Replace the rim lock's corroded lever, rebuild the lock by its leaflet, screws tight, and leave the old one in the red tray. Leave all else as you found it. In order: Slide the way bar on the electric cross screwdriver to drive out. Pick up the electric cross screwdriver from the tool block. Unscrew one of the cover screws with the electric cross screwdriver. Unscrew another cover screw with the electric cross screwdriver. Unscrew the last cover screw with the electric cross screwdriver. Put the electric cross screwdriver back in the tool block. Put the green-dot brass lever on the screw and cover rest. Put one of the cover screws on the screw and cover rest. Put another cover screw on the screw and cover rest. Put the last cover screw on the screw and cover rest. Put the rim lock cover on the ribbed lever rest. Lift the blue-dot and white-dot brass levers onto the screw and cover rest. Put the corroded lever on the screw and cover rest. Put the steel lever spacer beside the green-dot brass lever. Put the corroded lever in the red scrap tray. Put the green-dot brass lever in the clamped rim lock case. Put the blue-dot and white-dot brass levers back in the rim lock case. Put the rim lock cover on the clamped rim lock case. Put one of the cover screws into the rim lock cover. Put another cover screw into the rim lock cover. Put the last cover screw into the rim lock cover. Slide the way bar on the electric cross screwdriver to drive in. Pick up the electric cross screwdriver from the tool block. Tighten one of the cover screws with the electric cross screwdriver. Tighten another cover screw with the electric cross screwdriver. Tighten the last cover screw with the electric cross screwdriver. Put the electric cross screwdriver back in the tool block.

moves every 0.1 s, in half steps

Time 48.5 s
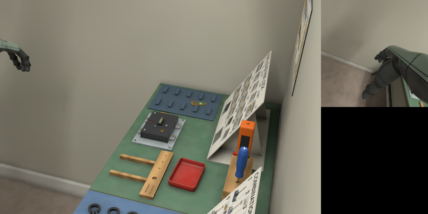C531 R361677601500600500550500587115t519487648i527625649m505626650r484626645e346687520

hold
R500496500
R500488500e500488500
R500476500e499474498
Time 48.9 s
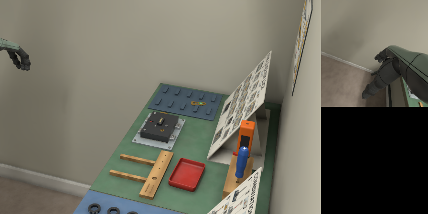C531 R361676601500600500550500587115t519487648i527625649m505626650r484626645e346686520

R500466500e499464498
R500456500e501458502
R500446500e500454509
R500448500e502456508
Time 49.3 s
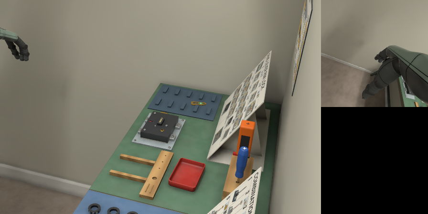C531 R361664601500600500550500587115t519487648i527625649m505626650r484626645e346677521

R500460500e500460500
R500460500e499460498
R500458500e500458500
R500458500e500458500
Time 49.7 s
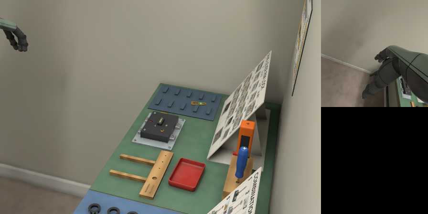C531 R361655601500600500550500587115t519487648i527625649m505626650r484626645e346668522

R502460499e500460500
R502462499e499462498
R500462500e499462498
R499460498e499460498
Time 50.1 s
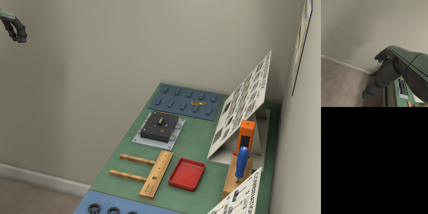C531 R361646601500600500550500586115t519487648i527625649m505626650r484626645e346659522

R499458498e500458500
R500460500e500458500
R500462500e499460498
R500462500e499460498
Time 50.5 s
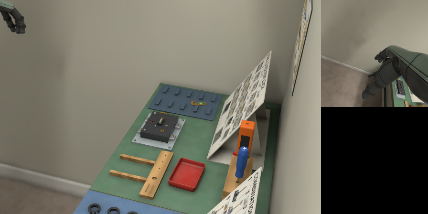C531 R361638601500600500550500586115t519487648i527625649m505626650r484626645e346650521

R500462500e499460498
R500468500e499464494
R500480500e500474491
hold
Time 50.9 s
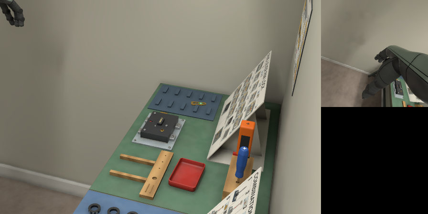C531 R361632601500600500550500586115t519487648i527625649m505626650r484626645e346642520

hold
hold
hold
hold
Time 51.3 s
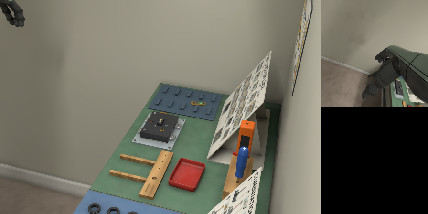C531 R361632601500600500550500586115t519487648i527625649m505626650r484626645e346642520

R517504480500502500500
R538512460500504500500
R555518442500506500500
R565522430500506500500
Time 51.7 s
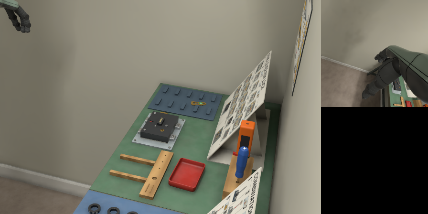C531 R370635591500600500553500585115t519487648i527625649m505626650r484626645e349645514

R568524423500506500500
R567524426500506500500
R567524426497508499500
R567524426497508499500
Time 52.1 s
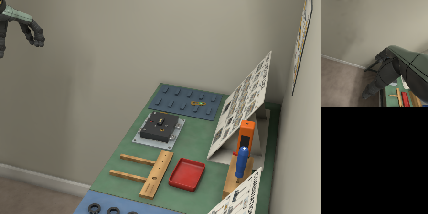C531 R385640575500600500557500582115t519487648i527625649m505626650r484626645e352650499

R567524426500506500500
R567524426499506498500
R567524426499508498500
R567522426499508498500
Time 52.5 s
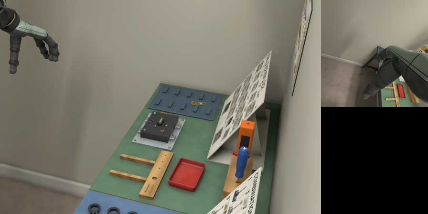C531 R400646558500600501561500579115t519487648i527625649m505626650r484626645e352653487

R567524426497508499500
R567524426497508499500
R568524428499506498500
R565524430499506498500
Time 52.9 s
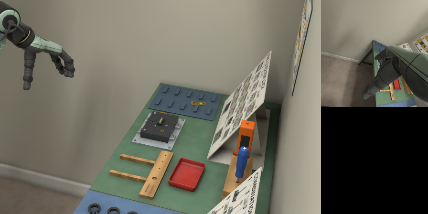C531 R415651542499600501565500576115t519487648i527625649m505626650r484626645e351654479

R550518444499506498500
R534512462499504498500
R518506482
R504502495
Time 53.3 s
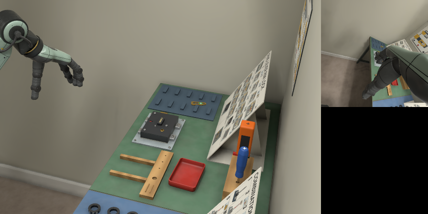C531 R422653535500600501567500575115t519487648i527625649m505626650r484626645e350654477

hold
hold
hold
B504500504
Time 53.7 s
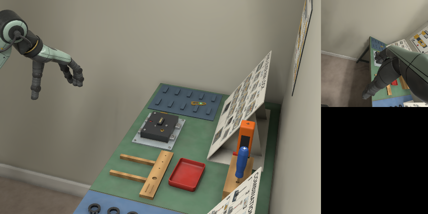C531 R422653535500600500567500574115t519487648i527625649m505626650r484626645e350654477

B512500511
B520500519
B528501526
R502502508 B535501533
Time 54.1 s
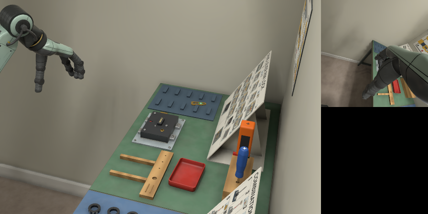C531 R421653549500600500562499579115t519487648i527625649m505626650r484626645e353654485

B542501538
B547502544
B552502550
B556503551
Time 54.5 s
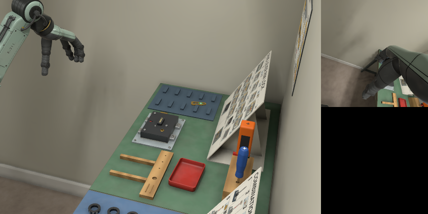C531 R416653580500600500550500586115t519487648i527625649m505626650r484626645e358654506

B560503555
B561503555
B562503556
R497500499 B561503557
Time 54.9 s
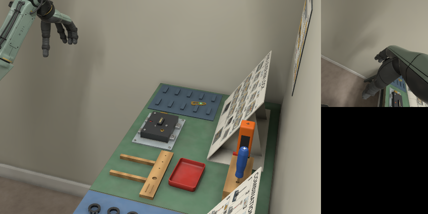C531 R405653618500600500534500594115t519487648i527625649m505626650r484626645e360654534

B559503555
B557503552
B553503549
B548502544
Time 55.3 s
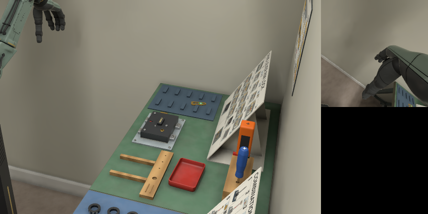C531 R389654649500600500519500598115t519487648i527625649m505626650r484626645e358654560

B542502537
B535502532
B528501526
B521501517
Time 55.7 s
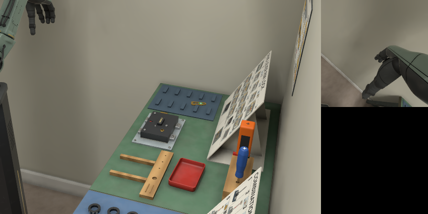C531 R377654667500600500510500600115t519487648i527625649m505626650r484626645e354654576

R503498496 B513501511
hold
B501501499
B501501495
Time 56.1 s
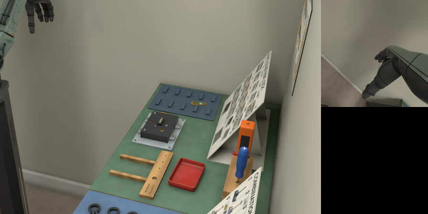C531 R376653669500600500509500600115t519487648i527625649m505626650r484626645e353654580

B502501490
B503501485
B504501481
B504501477
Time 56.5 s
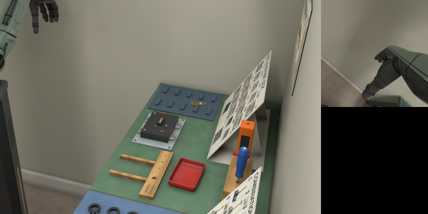C531 R380653669500600500513500599115t519487648i527625649m505626650r484626645e354654581

B505501472
R503498496 B507500468
R502500499 B508500464
B508500461
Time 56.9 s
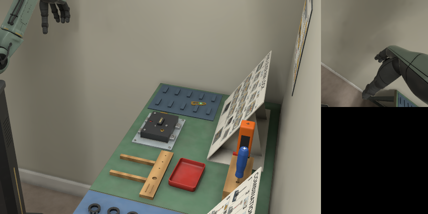C531 R391653668500600500522500598115t519487648i527625649m505626650r484626645e357654583

B509500458
R502500499500502500500 B510500454
B510500450
B511500447
